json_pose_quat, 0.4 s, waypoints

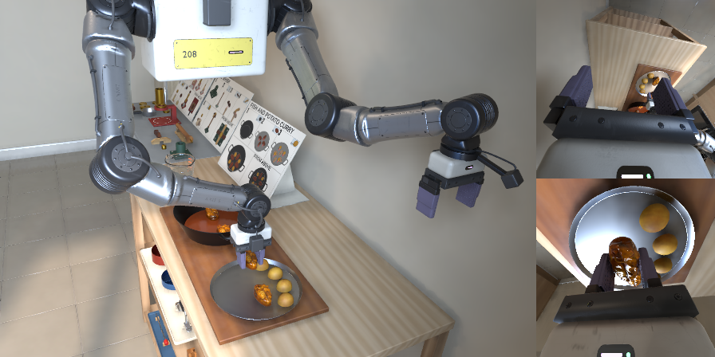R 319 11 81, 0 0 -100, 5 100 0, 38. L 665 258 387, 0 0 -100, 0 -100 0, 94. Base. Camera 1157 -384 786, -79 41 -45, 44 90 5
{"right": {"position": [0.319, 0.011, 0.081], "rotation": [0.001, 0.023, 1.000, 0.000], "gripper": 0.038}, "left": {"position": [0.665, 0.258, 0.387], "rotation": [0.002, -1.000, 0.000, -0.001], "gripper": 0.094}, "base": [0.000, 0.000, 0.000]}

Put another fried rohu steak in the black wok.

{"right": {"position": [0.299, 0.007, 0.120], "rotation": [0.002, 0.077, 0.997, 0.000], "gripper": 0.035}}
